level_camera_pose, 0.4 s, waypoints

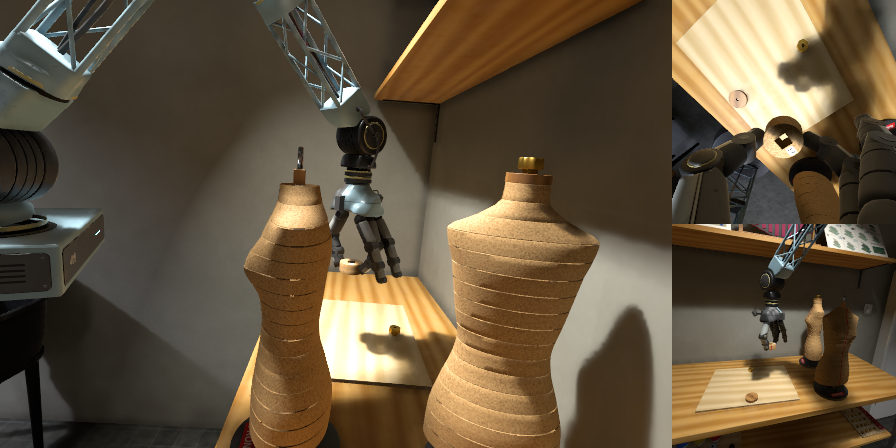R 51 223 790, 0 100 0, 76 0 -65, 47, tips 0 -37 176, 30 100 175, 0 34 178, -30 101 174. Camera 449, 1 17 98, 100 -7 0
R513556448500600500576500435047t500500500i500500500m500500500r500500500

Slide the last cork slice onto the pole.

R506525426499600500577500436032t500516496m500476493r500501500
